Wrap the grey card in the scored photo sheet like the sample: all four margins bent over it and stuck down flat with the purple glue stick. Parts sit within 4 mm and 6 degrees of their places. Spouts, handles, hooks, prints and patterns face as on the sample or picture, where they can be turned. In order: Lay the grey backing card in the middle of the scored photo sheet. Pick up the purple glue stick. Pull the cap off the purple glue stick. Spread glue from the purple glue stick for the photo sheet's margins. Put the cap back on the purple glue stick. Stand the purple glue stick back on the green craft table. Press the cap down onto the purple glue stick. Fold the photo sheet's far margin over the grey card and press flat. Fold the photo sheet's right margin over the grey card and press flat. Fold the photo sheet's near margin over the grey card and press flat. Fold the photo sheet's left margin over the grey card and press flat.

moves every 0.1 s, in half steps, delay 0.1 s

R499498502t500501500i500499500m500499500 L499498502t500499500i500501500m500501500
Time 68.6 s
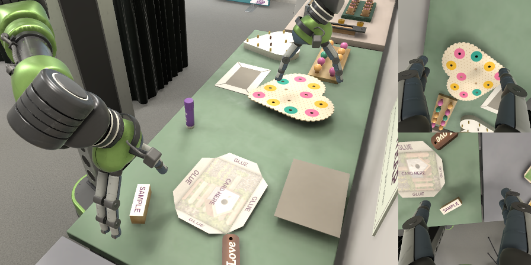C541 R473614344513599493451501413126t500425646i512574647m488574647e416550409 L570614440508599488403510521126t500575645i512426647m488426647e515543496

R493496519507502497500t500509500i500491500m500491500 L486496489500494504500t500491500i500509500m500509500
R485492547516508493500t500512500i500488500m500488500 L467494469498486511500t500488500i500512500m500512500
R476488579525514489500t500511500i500489500m500489500 L444490450497478517500t500489500i500511500m500511500
R469484598533518485500t500510499i500490499m500490499 L428488438497470521500t500489500i500511500m500511500
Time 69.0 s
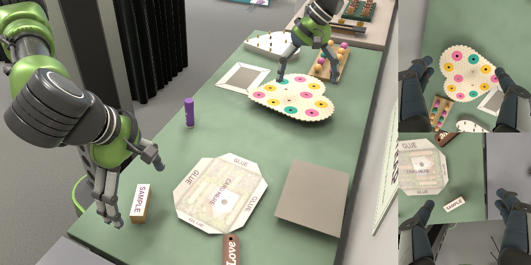C541 R472614349515599498449506414111t500435646i512564647m488564647e415551410 L567614437505599488402507516112t500565646i512436647m488436647e515543495

R463482611538520483500t500511500i500489500m500489500 L414488437496466526500t500489500i500511500m500511500
R463480616541520483500t500511500i500489500m500489500 L406488443497464528500t500489500i500511500m500511500
R464482618541520483500t500512500i500488500m500488500 L402488453497462528500t500489500i500511500m500511500
R465482617541520483500t500511500i500489500m500489500 L400488461497462528500t500489500i500511500m500511500
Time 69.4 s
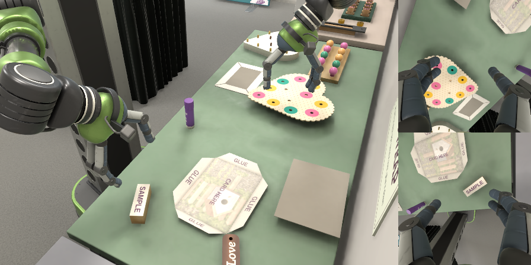C541 R467611367525595517441529424086t500447646i512551647m488551647e407558422 L553612426493599486400492496087t500553646i512449647m488449647e512544493

R468484607537518485500t500511500i500489500m500489500 L398490469495462527500t500489500i500511500m500511500
R472486588532516486500t500511500i500488500m500488500 L395490476495464527500t500489500i500511500m500511500
R482490561522510490500t500512500i500488500m500488500 L391490483495464527500t500489500i500512500m500512500
R489494533t500512500i500488500m500488500 L390490489497464528500t500488500i500512500m500512500
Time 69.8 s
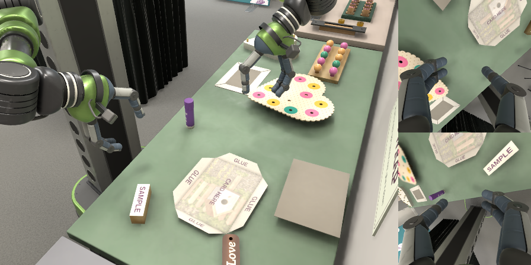C541 R461608386537587533437550440056t500463646i512536647m488536647e398562437 L533610420480596481407475472057t500538646i512463647m488463647e501552498

R496498514t500512500i500488500m500488500 L388492493496462530500t500488500i500512500m500512500
Rt500509500 L386492499496462530500t500487500i500513500m500513500
Rt500511497i500492498m500492498 L384492502495462527500t500494498i500505499m500505499
Rt500504500i500496500m500496500 L381492508495464527500t500483494i500514496m500514496
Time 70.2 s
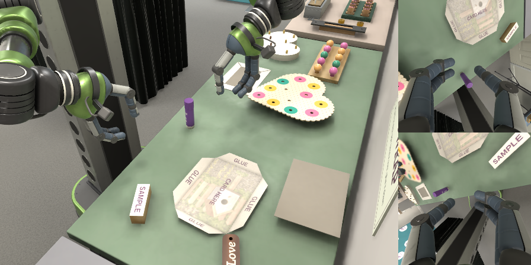C541 R461608388538586535438552441034t500474646i512525647m488525647e398562438 L516609419470592474419461456032t500525646i512476647m488476647e492557505

Rt500509497i500493498m500493498 L393492510496468526500t500494499i500505499m500505499
Rt500519492i500484495m500484495 L411494512497474521500t500485495i500512497m500512497
Rt500504499i500496499m500496499 L441496509496482514500t500504502i500498501m500498501
Rt500510497i500491498m500491498 L469498505498490508500t500507503i500496502m500496502
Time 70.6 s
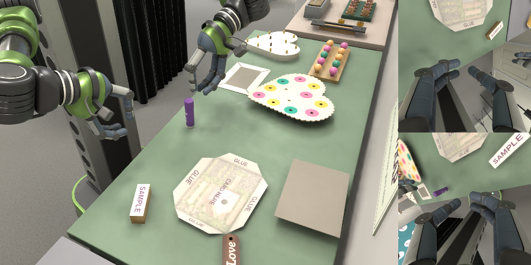C541 R461608388538586535438552441008t500489641i512514644m488514644e398562438 L498608420463587467434450443010t500512642i512485644m488485644e480562517

Rt500488505i500508503m500508503
Rt500490504 L497498501
hold
hold
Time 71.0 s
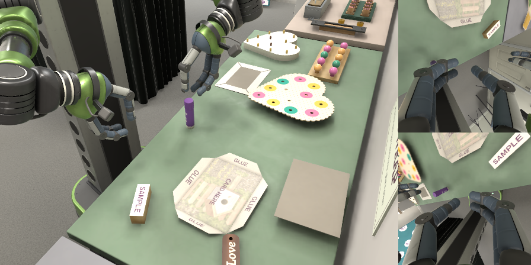C541 R461608387538586535438552441022t500480645i512519646m488519646e398562438 L496608420462586465437449441024t500521646i512480647m488480647e477562520

hold
hold
R498498503 L498498503
R498498503
hold
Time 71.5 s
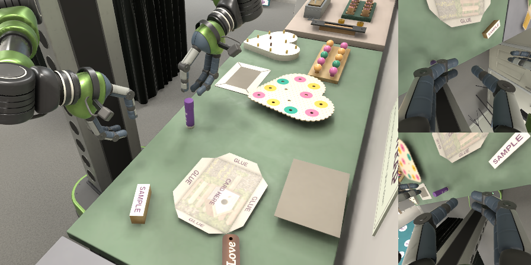C541 R461608388538586535438552441024t500479645i512520646m488520646e398562438 L496608420462586465437449441024t500522646i512480647m488480647e477563520

hold
B501499501
B506495508
B516487521
R501500498 B528479535
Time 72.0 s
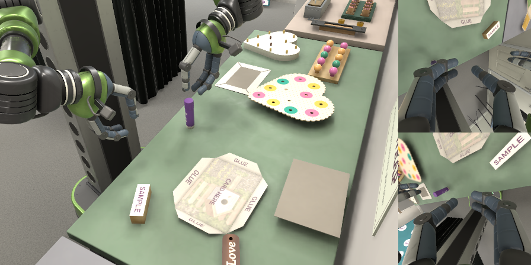C541 R464607387537586536439551439024t500479645i512520646m488520646e400562434 L498607420464586463439448440024t500522646i512480647m488480647e477562518

B538472547
B544467555
L503504492 B548464560
B550464562
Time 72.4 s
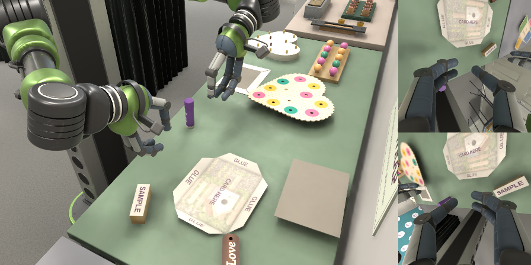C541 R487608372531586542450552431024t500479645i512520646m488520646e416562410 L516608410470586459449449431024t500522646i512480647m488480647e479562505

B548465560
B542469554
B534474545
B525481533
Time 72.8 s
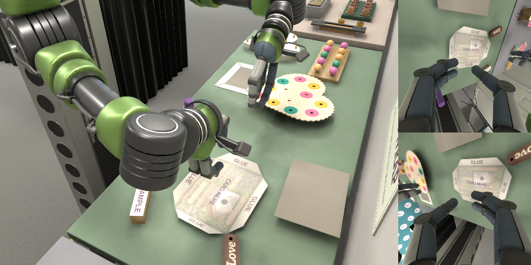C541 R511608363524586546460552424024t500479645i512520646m488520646e432563393 L533608405476586455460449424024t500522646i512480647m488480647e482563495

B515489519
hold
hold
hold
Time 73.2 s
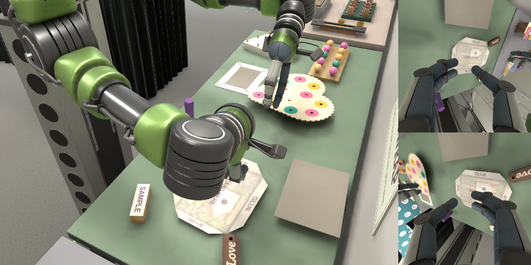C541 R518608362522586547464552422024t500479645i512520646m488520646e441563385 L539608405478586453464449422024t500522646i512480647m488480647e483563491

hold
hold
hold
hold
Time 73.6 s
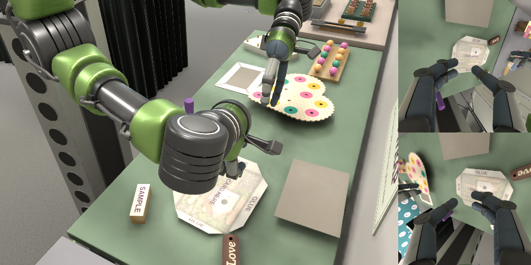C541 R518608362522586547464551422024t500479645i512520646m488520646e441562385 L538608405478586453464448422024t500522646i512480647m488480647e484563491

hold
hold
hold
R500506503e503506498 L500506503e503506498
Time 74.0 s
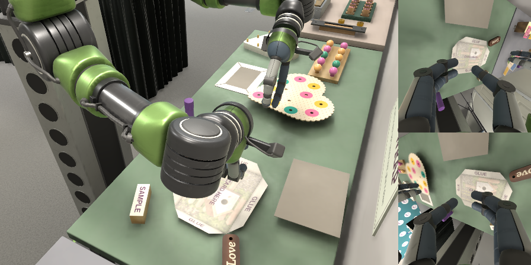C541 R518608362522586547464552422024t500479645i512520646m488520646e441563385 L538608405478586453464449422024t500522646i512480647m488480647e484563491

R500520500e503520498 L500520500e503520498
R500540500e503536498 L500540500e503536498
R500556500e502548499 L500556500e502548499
R498560501e502552499 L498560501e502552499
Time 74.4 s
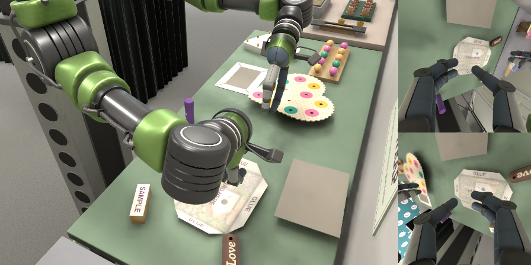C541 R518612362522586547464552422024t500479645i512520646m488520646e441565385 L538612405478586453464449422024t500522646i512480647m488480647e484565490

R498556501e502552499 L498556501e502552499
R497552502e502552499 L497552502e502552499
R497550502e502552499 L497550502e502552499
R498544501e500552500 L500544503e502552499
